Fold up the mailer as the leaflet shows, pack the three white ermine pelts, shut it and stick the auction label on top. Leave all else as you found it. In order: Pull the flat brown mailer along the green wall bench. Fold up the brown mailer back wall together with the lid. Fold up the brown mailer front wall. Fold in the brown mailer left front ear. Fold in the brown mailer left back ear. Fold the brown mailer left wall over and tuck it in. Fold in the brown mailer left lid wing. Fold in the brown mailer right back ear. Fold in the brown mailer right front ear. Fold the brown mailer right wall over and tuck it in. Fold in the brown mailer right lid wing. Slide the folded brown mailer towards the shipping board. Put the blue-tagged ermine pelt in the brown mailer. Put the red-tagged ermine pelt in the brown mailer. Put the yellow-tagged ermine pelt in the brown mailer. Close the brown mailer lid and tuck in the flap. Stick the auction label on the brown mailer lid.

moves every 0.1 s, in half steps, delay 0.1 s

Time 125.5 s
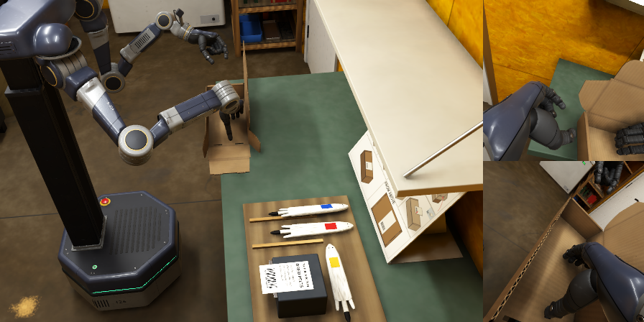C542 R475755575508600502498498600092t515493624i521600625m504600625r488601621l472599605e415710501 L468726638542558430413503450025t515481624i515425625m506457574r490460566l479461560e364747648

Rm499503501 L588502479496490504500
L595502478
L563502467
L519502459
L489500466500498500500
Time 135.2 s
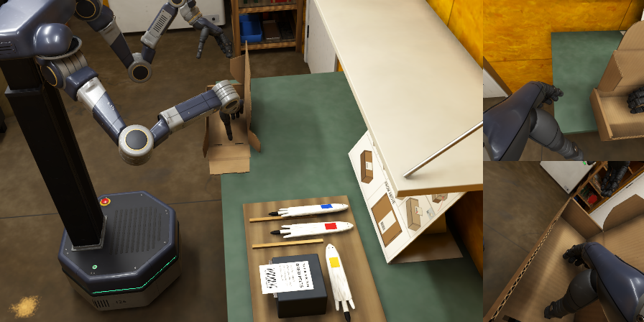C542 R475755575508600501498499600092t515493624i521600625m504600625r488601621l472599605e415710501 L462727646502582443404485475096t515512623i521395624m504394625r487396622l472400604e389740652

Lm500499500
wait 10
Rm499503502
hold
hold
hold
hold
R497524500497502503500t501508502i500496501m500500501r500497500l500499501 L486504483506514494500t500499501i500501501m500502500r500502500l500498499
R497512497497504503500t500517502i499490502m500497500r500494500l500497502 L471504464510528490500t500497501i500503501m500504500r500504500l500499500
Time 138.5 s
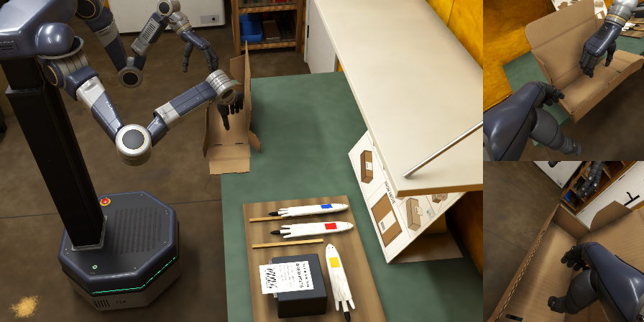C542 R474744573508600501508499600061t515511624i521587626m504587626r488586621l473588609e414706497 L448728622493594466406505534083t515501625i521404626m504403625r488402621l472403606e381743650

R494472497500506500500t500502500i500496500m500495500r500495500l500496500 L504504443511532489500t500504499i500498499l500499500
R496472496500506500500i500496500m500496500l500497500 L505504445511532489500t500501500i500499500m500501500r500502500l500502501
R494470491500510500500t500503500i500496500 L508504445511532489500t500491500i500504500m500504500r500504500l500503501
R489468477503520503500t500507500i500497500 L508504448513530487500t500498499i500503499
R485470467504528507500t500509499i500497499m500498499e475490471 L511504451513530487500i500502499m500505500r500504500l500502501
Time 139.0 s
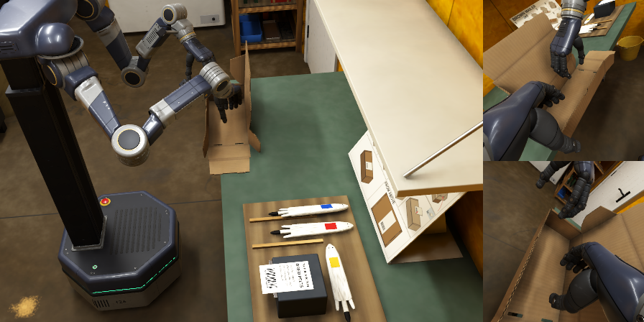C542 R472736570507600501518498598052t515514624i521581626m504581626r488582621l473583609e412704493 L450730607495598480421508561074t515495625i521407626m504406625r488406621l472406607e387741648

R482478462504530510500t500504500i500499500m500499500 L516508456511532489500t500502499i500502499l500502501
R484488460504532510500t500494500i500504500m500503500r500503501l500504500 L526510464511532489500t500494500i500504500m500503500r500503500l500503501
R484492460504532510500t499489500i500506500m500506500r500505500l500503500 L533512471510532487500t500499500i500502500m500501500l501500500
R484492460505530511500t500491500i500504500m500504500r500503500l500503500 L537514478510532487500t500497500i500503500m500501500r500503500l500503501
R484492460505530511500t500492500i500505500m500506500r500505500l500502500 L541516482511530489500t501489500i500508501m500504500
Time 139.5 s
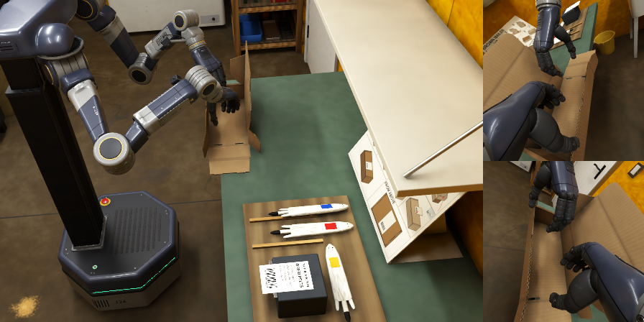C542 R468732559498600505547497588059t515510624i521585625m504585625r488585621l473587609e402705486 L459733597501600492445507583071t515496625i521410625m504410625r488410621l472407608e395737646

R484492460504532513500m500503500l500504499 L544522485511530489500t500496500i500505500r500504500l500505501
R487492460504532513500t500494500i500506500m500506500r500506500l500506499 L544534488510530487500t500493500i500505500
R489492460504532513500l500502499e471496484 L540552492509526489500t500503500i500499500m500502500l500501500
R491494462504532513500t500494500i500506500m500506500r500505500l500503499e473494484 L528576498
R492494463505532514500l500504499 L513584502501504499500
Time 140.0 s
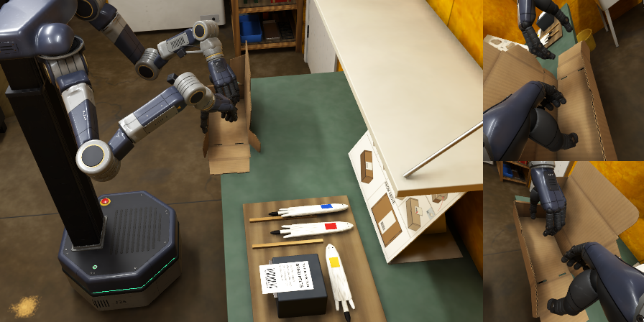C542 R464730547487598512574501567076t515501624i521593625m504593625r488593622l473592608e392706482 L471749594508600500466502594061t515491625i521415626m504414625r488414621l472412609e400734647

R495496463507532516500t500494500i500505500m500505500r500505500l500506498 L501560501
R498496463507532516500m500504500r500504500 L499534501
R501496466507532516500t500495500i500505500m500505500r500505500l500504498 L497524503
R502498468507532516500t500496500i500504500m500504500r500505500l500503498 L496528504
R505500468508530517500t500496500i500504500m500504500r500505500l500504498
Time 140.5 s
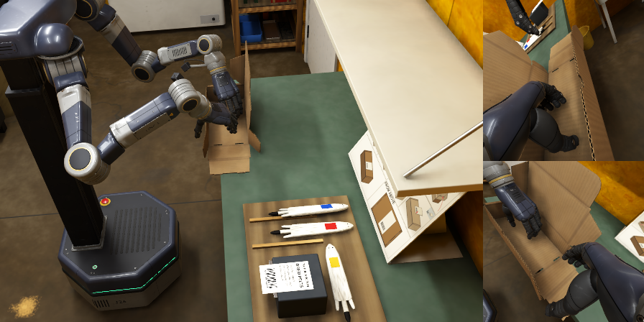C542 R464729538479595524589508544090t515495624i521599625m504599625r488599622l473598606e387706480 L471754594509600501467502594063t515492624i521414626m504415625r488414621l472412609e397736647

R509502469508530517500t500496500i500504500m500504500r500505500l499505498e494492494
R515504469507530518500t500496500i500504500m500504500r500504500l499505497e500488494
R520506469508528520500t500496499i500503499m500505500r500504500l499504498e509490497
R537514475508524520500l500504498e528490503
R558524480507518521500e552484511
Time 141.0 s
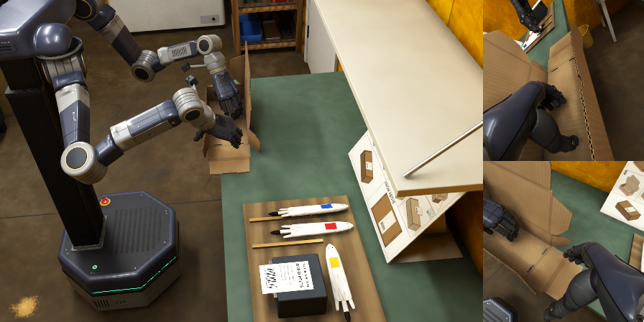C542 R470732529469587539595525519096t515488623i522605624m504606625r488606622l472603603e389704479 L471754594509600502467501594063t514492624i521414626m504415625r488414621l472412609e398736647

R579534493505506520500l500502499e580480525
R592542503503496517500e597478540 Li500500499
R592542509503492514500e601476553
R583538508504492513500e592476561
R551524506501496507500
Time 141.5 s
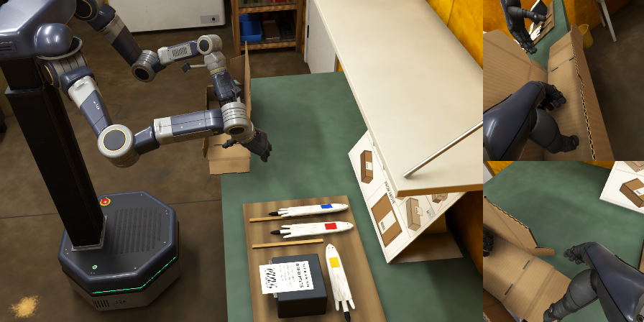C542 R493742529454579541589539524096t515488623i522605624m504606625r488607622l472605602e414697491 L471754594508600502466501594063t515492624i521415625m504415625r488414621l472412609e398735647

R517508503 L496526504i500500501
hold
Lt500499501
hold
Lt500498500
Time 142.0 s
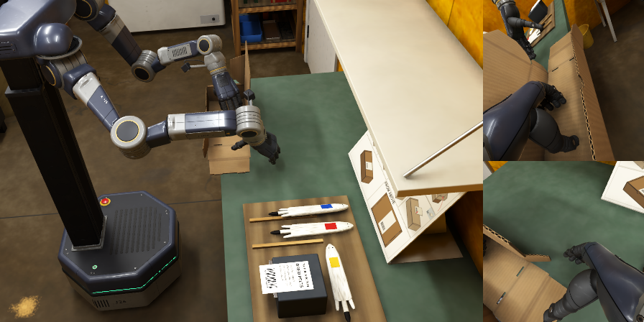C542 R493742529455579541589539523096t515488623i522605624m504606625r488607622l472605602e416697493 L471754594509600502466501594063t515493624i521415626m504415625r488414621l472412609e398735647

R501500504 Lt500498500i501499500
R501500504
hold
R501500501 L496526504497500500500
hold
hold
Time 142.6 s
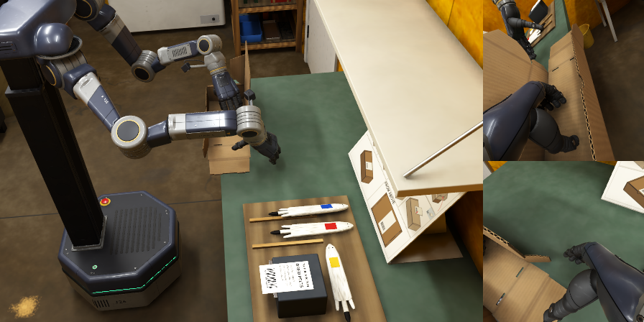C542 R494742530455579541589539523096t515488623i522605624m504606625r488607622l472605602e417697493 L471754594509600502466501594063t515492624i521415626m504415625r488414621l472412609e398735647

Lt499497501
Ri499501500
Ri498501500m500487500r500495501l500499500 Li501499500
Ri496500500m500460490r500472499l501485506
Ri495500500m501443466r501440477l505454502
Rm502454452r502441451l507438478
Rm502478461r504467450l505452455 Li500499500
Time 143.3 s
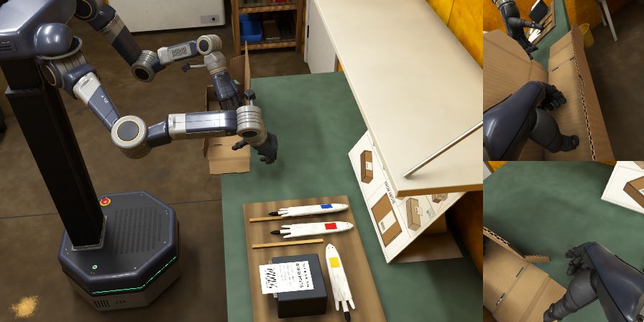C542 R494742529455579541589539523073t515488623i516606624m505546586r490542588l477547595e417697493 L471754594509600502466501594063t515492625i521415625m504415625r488414621l472412609e398735647

Ri499500500r502492470l504481457
Rm501499494
Rr500500495l501500494
R498502513501500501500m500500499l500500498
R492506538503500500500r500500498
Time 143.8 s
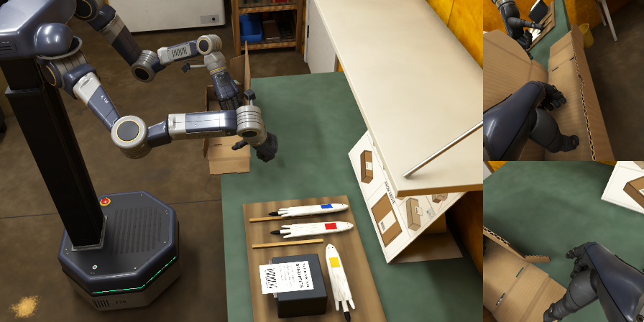C542 R494743530455579541589539523072t515488623i515606624m507544575r490540567l479538561e417697494 L471754594509600502466501594063t515492625i521415625m504415625r488414621l472412609e398735647

R484510555506500500500r500500499
R469508549 Lt499496500
R456504532
R445500515e455516471
R438498507494500500500
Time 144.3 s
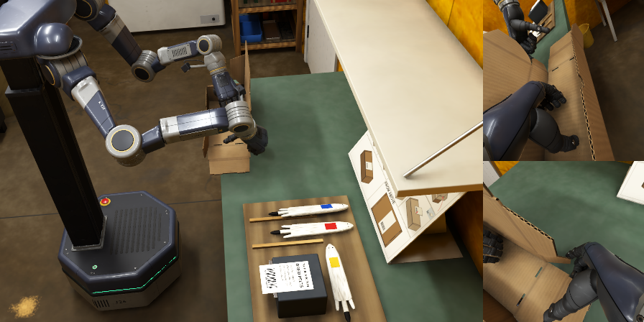C542 R484744540455578543589538524072t515488623i515606624m506544574r490540567l478539560e409703490 L471754594509600502466501594063t515492624i521414625m504415625r488414621l472412609e398735647

R435498513490500501500 Lt498497501
R442498526484500501500
R455498543479498501500
R469500557476498501500
R485500562477500500500e537476512 Lt499496500
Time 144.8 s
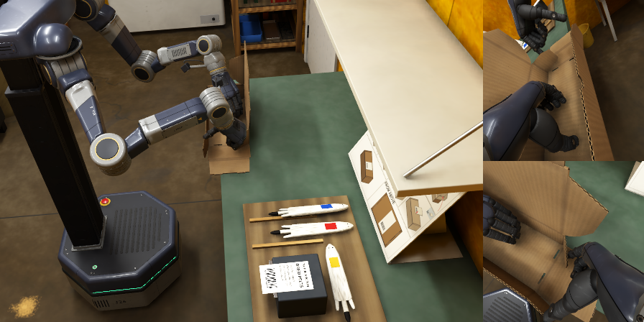C542 R469744550456585528590541517072t515488623i515606623m506544574r490540567l478539560e404703487 L471754594509600502466501594063t515492625i521414625m504415625r488414621l472412609e398735647

R498500558480500500500 Lt500497500i500501500
R506500550486498500500 Lt500494500i500504500m500502500
R512500541490498501500i501499500 Lt501490500i500506500m500503500
R515498533493500501500 Lt501492500i500505500m500502500
R514498526494500500500i501501500 Lt500494500i500503500
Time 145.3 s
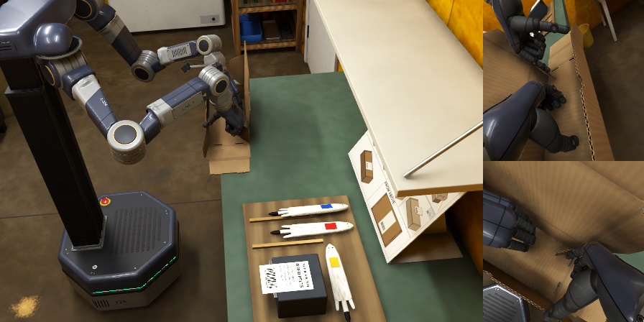C542 R471744560455588518589543512071t515488623i515603624m506544574r490540567l478539560e415698493 L471754594509600502466501594061t515492624i521415625m504417625r488414621l472412609e398735647

Lt500495500i500502500m500499500
R501500504i501502500 Lt500496500i500501500
Lt500497500m500498500
R501500501 L496526504
Lt500497500
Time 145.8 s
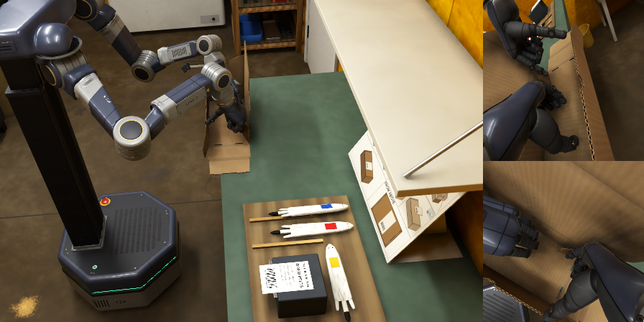C542 R472744561456588517590543512071t515488623i516604624m506544574r490540567l478539560e416698494 L471754594509600502466502594062t515493624i521415625m504415625r488414621l472412609e398735647

Ri500502499 Lt500498501i500499500
Ri500503499
hold
hold
Ri499503499
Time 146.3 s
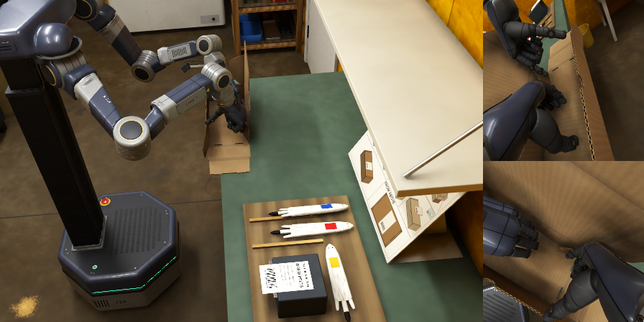C542 R472744561456588517590543512072t515488623i516606624m506544574r490540567l478539560e416698494 L471754594509600502466501594062t515492624i521415625m504415625r488414621l472412609e398735647

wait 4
Lt500499500
hold
Ri500501500
hold
hold
hold
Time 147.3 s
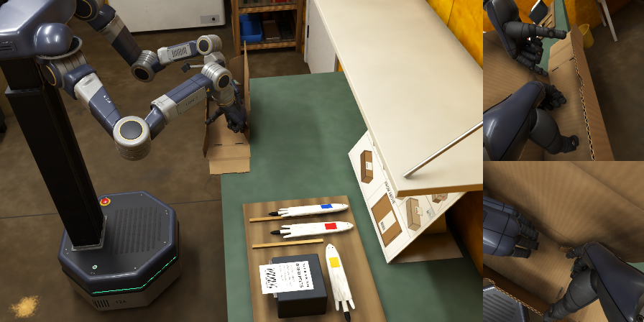C542 R472744561456588517590543512072t515488623i515606623m506544574r490540567l478539560e416698494 L471754594509600502466502594062t515493624i521415625m504415625r488414621l472412609e398735647

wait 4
Ri501500500
R499500499
R490500476503500500500
R484498449506500500500i499501500e458506465
R490498429511500500500e450506462
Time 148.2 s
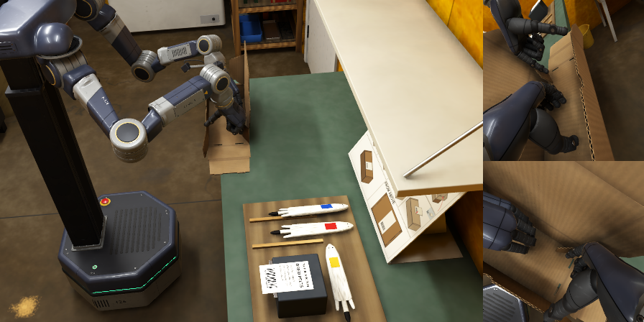C542 R470744556456588519590542512072t515488623i516606623m506544574r490540567l478539560e412699490 L471754594509600502466502594062t515492624i521415625m504415625r488414621l472412609e398736647

R498498424514500500500
R483500425516502496500i500499500
R455502427517504492500
R430502431517504486500e377542468
R415504441516506485500e360546482
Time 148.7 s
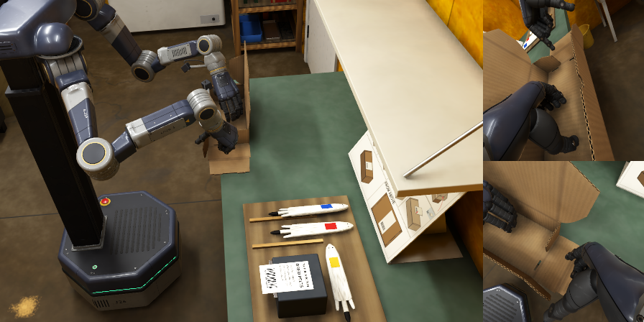C542 R461744535462586534593534516070t515488623i515601625m506544574r490540567l478539560e387707481 L471754594509600502466502594062t515493624i521415625m504415625r488414621l472412609e398736647

R405504456514506489500e361544501
R401502473511504492500e370538515
R401504496509502497500e386530526
R411506517507500502500e408524531
R446508542507498502500
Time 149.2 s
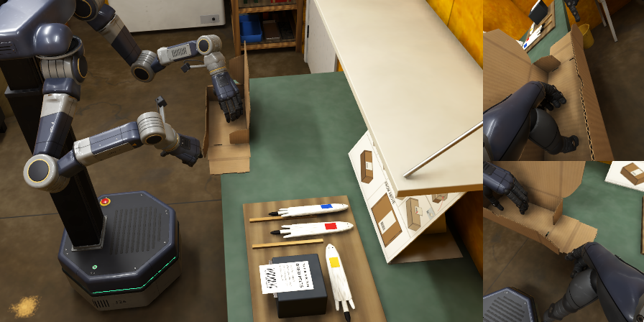C542 R434745532471584545596525516069t515488623i515601625m506544574r490540566l478539560e353717485 L471754594509600502466502594062t515492624i521415625m504415625r488414621l472412609e397735647

R488512556507498502500
R527510549
R552504531500500503500
R563500517493500501500
R566498517489500500500
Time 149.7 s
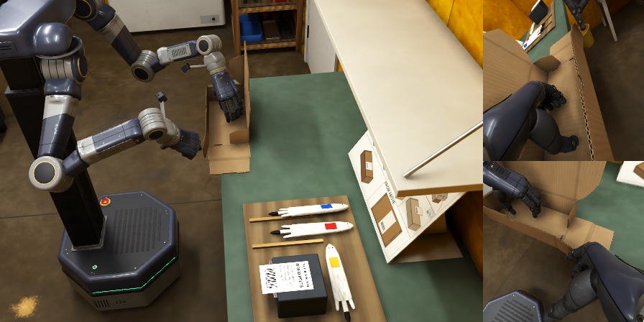C542 R442746540469584545595526517069t515488623i515601625m506544574r490540566l478539560e364719486 L471754594509600502466502594062t515493624i521415625m504415625r488414621l472412609e397735647

R557498533483500500500i500505498e584476483
R544498552477500500500i500507498e588472487
R524498563475500500500i500509497
R509500564476500498500i501509497
R496500557480500497500i501507498
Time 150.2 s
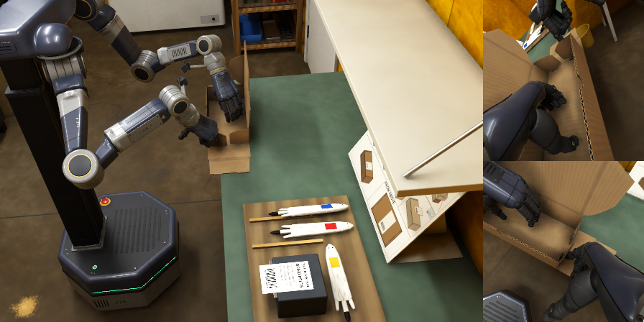C542 R452746553469591527595529512072t515488623i514607623m506544574r490540566l478539560e387713484 L471754594509600502466502594062t515493624i521415625m504415625r488414621l472412609e397736647

R489500547487500498500
R485500537492500500500i502501500
R483500531493500501500
R486504520i501500500
R491504511i500498501
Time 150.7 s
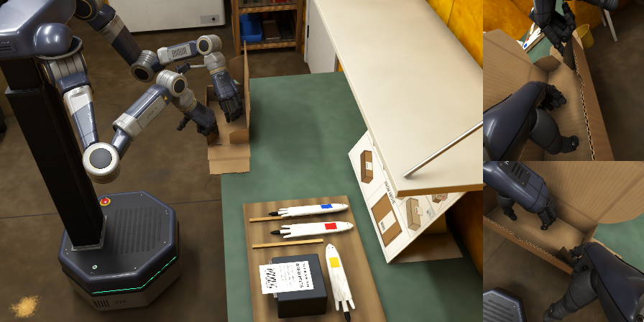C542 R449745561471594519596528508073t515488623i516609623m506544574r490540566l478539560e395712487 L471754594509600502466502594063t515493624i521415625m504415625r488414621l472412609e398735647

Ri499497501
Rm499499500
hold
hold
hold
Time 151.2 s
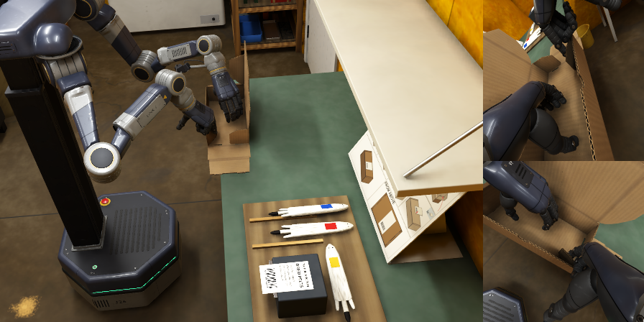C542 R449745561471594519596528508072t515488623i515606624m506543574r490540566l478539560e395712487 L471754594509600502466502594063t515493624i521416625m504415625r488414621l472412609e398735647

hold
hold
Rm501500500
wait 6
Ri500499500
hold
hold
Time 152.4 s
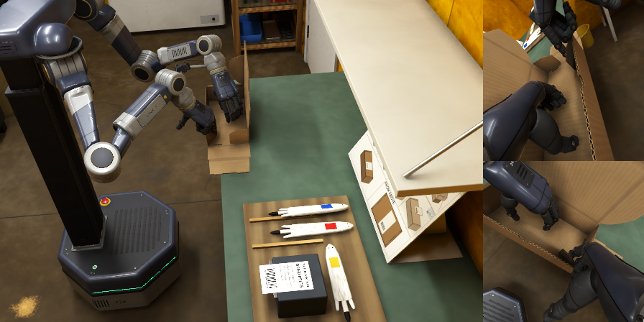C542 R449745561471594519596528508072t515488623i515606623m506543574r490540566l478539560e395712487 L471754594509600502466502594062t515493624i521415625m504415625r488414621l472412609e398735647

Rm499500500
Ri501499500
hold
Ri500500501
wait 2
R509504475503498503500e480494486
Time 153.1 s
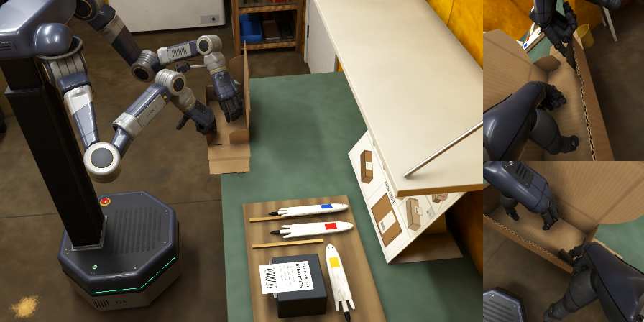C542 R449745561471594519596528508072t515488623i515606624m506544574r490540566l478539560e395712487 L471754594509600502466502594062t515493624i521415625m504415625r488414621l472412609e398735647

R518504447507498502500m501500501e459494478
R513502427511500500500e435502476
R501498424514500500500t500502501i500498501m501500500e425506480
R497500431517502497500e424512487
R497504442520502495500t500504501i500496501m500500499
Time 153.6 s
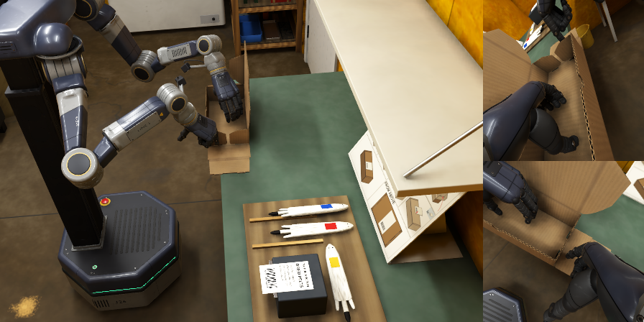C542 R451745544471591529596527512070t515489623i515604624m507544575r490540566l478539560e379712482 L471754594509600502466502594063t515493624i521415625m504415625r488414621l472412609e398736647

R498506455520504495500
R501506466518504493500t500505501i500497501
R499506473518504493500t500504501i500495501l501500499
R499506473518504493500t500511503i500487503m500500498r500500498l501501498
R499508473518504493500t500502500i500496500m499500500r500500499l501500500
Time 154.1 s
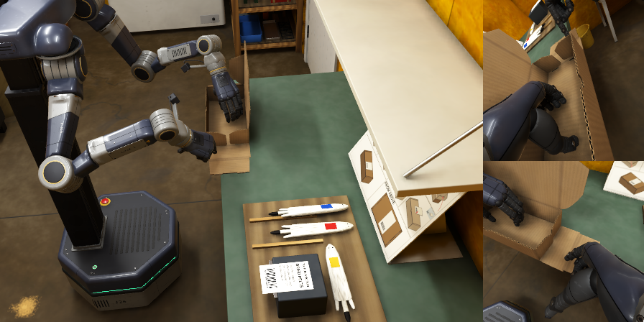C542 R451747533479585549598517513055t515498626i515593627m507544573r490540566l479539559e364719485 L471754594509600502466502594062t515493624i521415625m504415625r488414621l472412609e398736647

R499508473518504493500t500500499i500499499
R499508473517504492500m500500501r500500501l500500501
R500508475517504492500t500503499i500499499
R500508475518504493500t500506499i500496500
R498508475518504493500t500507500i500495500
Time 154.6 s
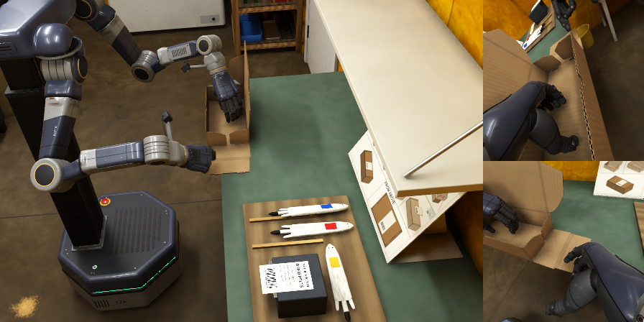C542 R451749526487576564599508511051t515502625i515591625m506544574r490540566l479539560e357725492 L471754594509600502466502594062t515493624i521415625m504415625r488414621l472412609e398736647

R498508475518504493500t500504500i500495500e486510517
R500508475518502493500t500504500i500496500
R500508475518504493500t500504500i500495500
R500508475518504493500i500495500
R499508476518504493500t500504500i500495500
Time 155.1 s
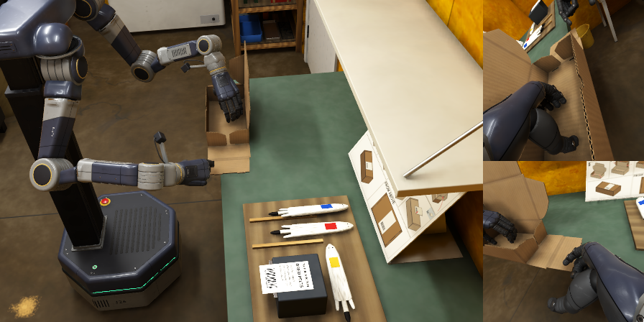C542 R451750519494564577600499508041t515507625i515584625m506544574r490540566l479539560e354728496 L471754594509600502466502594062t515493624i521415625m504415625r488414621l472412609e397735647

R499508476518504493500i500495500
R499508473518504493500t500503500i500496500
R499508476516502493500t500503500
R499506487510502496500t500503500
Rt500504500
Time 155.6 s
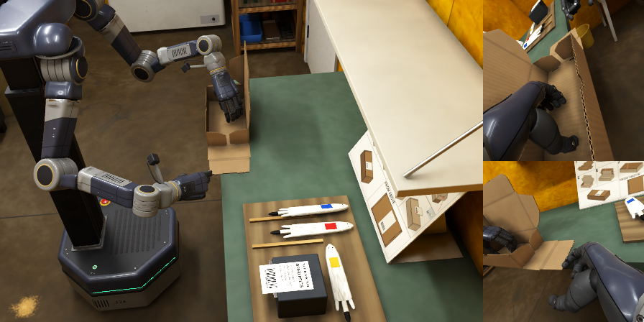C542 R451752514499553585600493505035t515511625i515579625m506544574r490540566l479539560e355731499 L471754594509600502466502594063t515493624i521415625m504415625r488414621l472412609e397735647

R501500501t500502500i500497500
Rt501509499i501489499m500500498r500500498l500500498
R503506503t500500499i500499500m500500501r500499500l500499500
R514538506t499500500i499503500m500500501r500500501l500499500
R524568513t499497500r500500501l500500501e525508503
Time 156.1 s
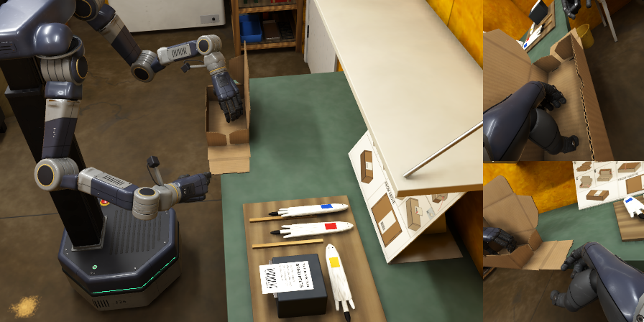C542 R452755514500553585600493505029t515516624i515576625m506543574r490540566l479538559e357732500 L471754594509600502466502594062t515493624i521415625m504415625r488414621l472412609e397735647

R522556523
R514528531i500501500
R508508537
R506496535499498499500
R507478521497492491500
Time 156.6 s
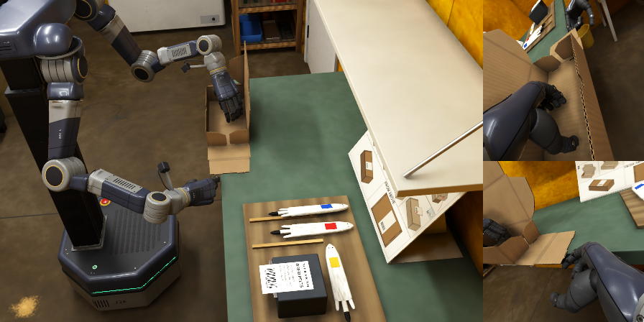C542 R455763522499553585600492506031t515515624i515579625m506544574r490540566l478539560e359734503 L471754594509600502466502594062t515493624i521415625m504415625r488414621l472412609e397735647

R510464507496486484500
R514462500493480479500
R518468502493476476500
R523470506493474473500
R522470509493476473500e541480474
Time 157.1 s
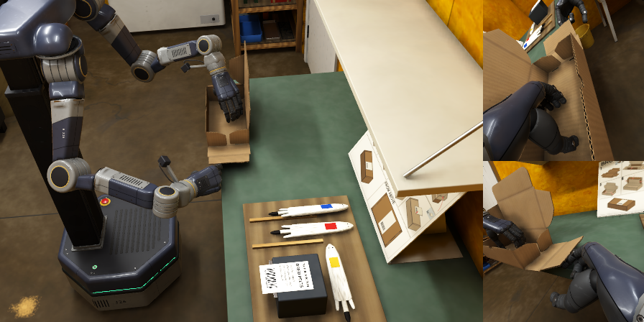C542 R459754523494558581593474525031t515515624i515578625m506544574r490540566l478539560e367731498 L471754594509600502466502594062t515493624i521415625m504415625r488414621l472412609e397735647

R521472510493476473500e540478475
R520472512493476473500
R517474514493474473500
R511476517493474473500
R507476518493476473500
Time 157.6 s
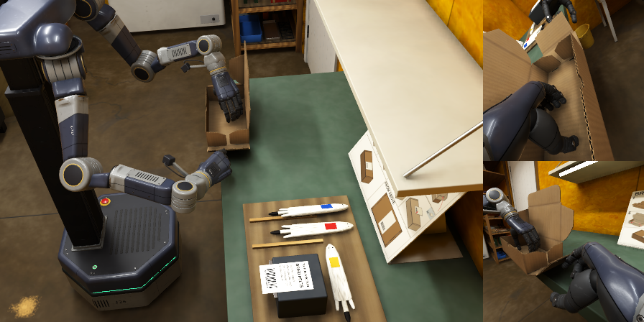C542 R464747525491565576574454548031t515515624i515578625m506544574r490540566l478539560e378726493 L471754594509600502466502594063t515493624i521415625m504415625r488414621l472412609e397735647

R507476518493476473500
R507478518493476473500i501501500
R507480521493474473500
R507482521493474473500
R508482523493476473500
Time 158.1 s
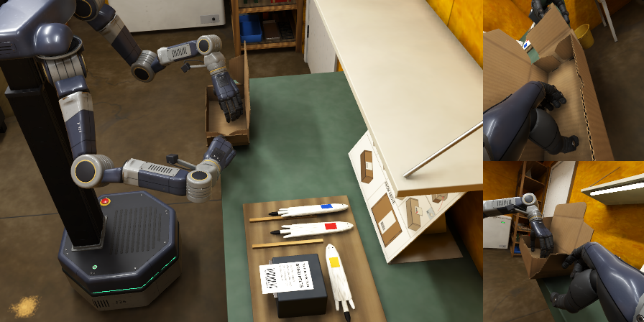C542 R466741530492572569544440567031t515515624i515578625m506544574r490540566l478539560e387722492 L471754594509600502466502594063t515493624i521415625m504415625r488414621l472412609e397735647

R509482527493476473500i500501500e531482495
R508484531493474473500
R508486537493474473500
R508486540493476473500
R508488540493476473500
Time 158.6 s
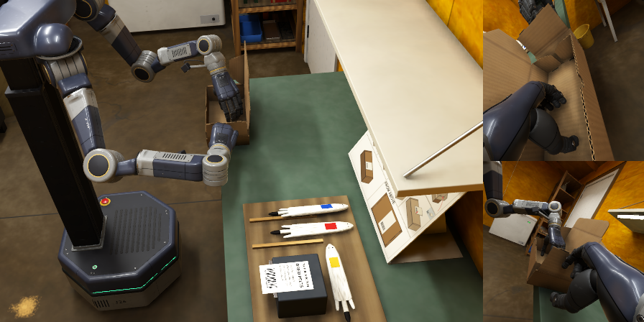C542 R468737538496577563513438577031t515515624i515578625m506544574r490540566l478539560e396718492 L471754594509600502466502594063t515493624i521415625m504415625r488414621l472412609e398736647

R506490541493478476500
R503498550497486486500
R500508561503496494500i500502500e503512514
R498518564
R498524558
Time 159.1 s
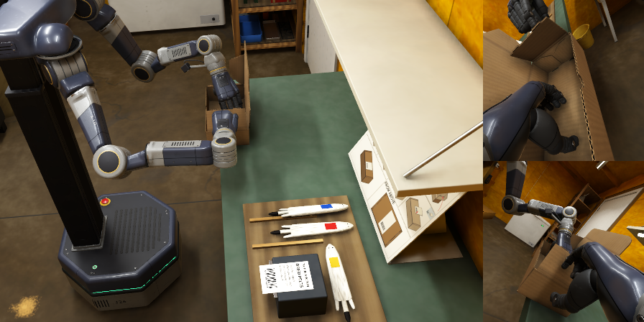C542 R469738552499578562497438578030t515515624i516576625m506544574r490540566l478539560e399719496 L471754594509600502466502594063t515493624i521416625m504415625r488414621l472412609e397735647

R499518540499500501500i499504501
R500508517i499503501
hold
hold
R501506504484500498500t500502501i500497500
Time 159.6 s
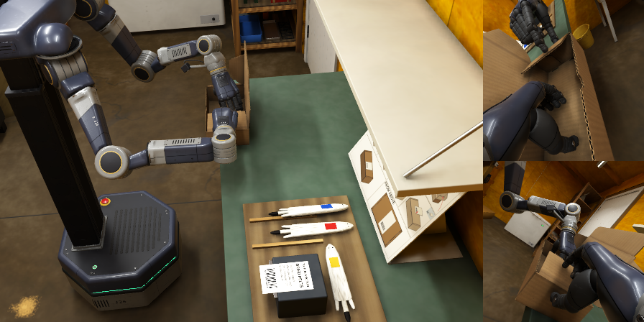C542 R469740556498579562498438579032t515515624i514581626m506544574r490540566l478539560e399721497 L471754594509600502466502594063t515493624i521415625m504415625r488414621l472412609e397735647

R501510510469500499500t501507500i501493499m500500499r500500499l501500499
R501510510463500499500t501518497i502481497m500500497r500500497l501500498
R500510508463500499500t502522495i503477495l501500497e512472480
R500510508463500499500t501516497i502483497m500500497r500500497e514468480
R500510511463500499500t501511498i501493499m500500497r500500497l500500497e517470486
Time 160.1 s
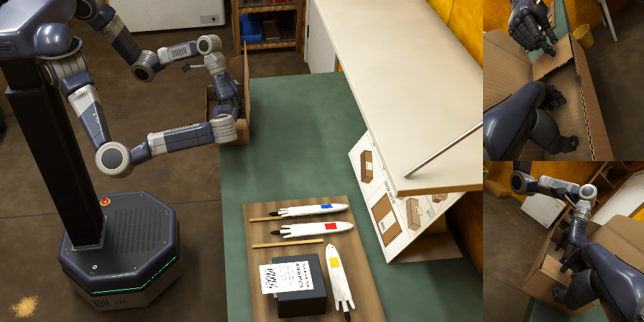C542 R469743557499594534497466594012t515526623i517564623m506544571r490540563l479539557e402715493 L471754594509600502466502594063t515493624i521416625m504415625r488414621l472412609e398736647

R500512514465500498500t500503500i499504501m500500497r500500497e520472492
R500514514465500498500t500502500m500500497l500501498
R498516510472500500500i499505501m500500497r500501498
R500516506479500501500i500500501l500501499
R500516503482500501500m500500501r500501500l500500501
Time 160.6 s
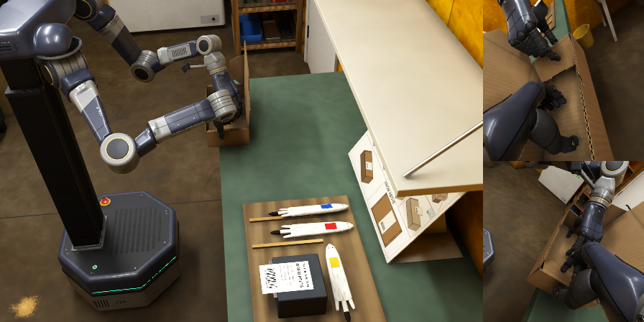C542 R469746557500600506497494600016t515526624i516569624m506544567r490541560l479540554e408708492 L471754594509600502466502594062t515493624i521415625m504415625r488414621l472412609e398736647

R500514500484500498500i500498500r500500501
R500512497489500500500m500500503r500500502
R500512494t500505500i500496500l500500501
R500512492496500501500i500496500
R499510490t500504500m500500501
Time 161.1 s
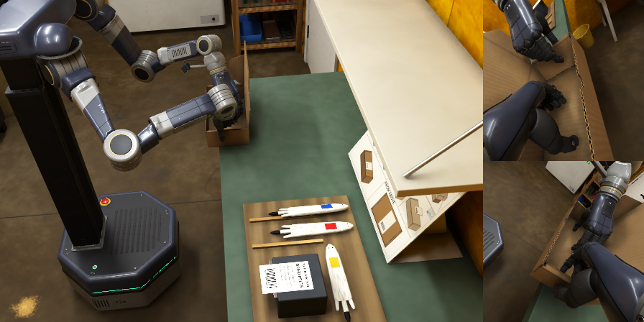C542 R469749556500600497497503600010t515530623i515567625m507543569r490541562l478540556e409706492 L471754594509600502466502594062t515492624i521415625m504415625r488414621l472412609e398736647

R499506493t500504499i500495499r500500501l501500501
hold
Ri501494499
Rt500502500
Rt500503500i501494499
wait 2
R500502494506500500500t501505498i501491498r499500499
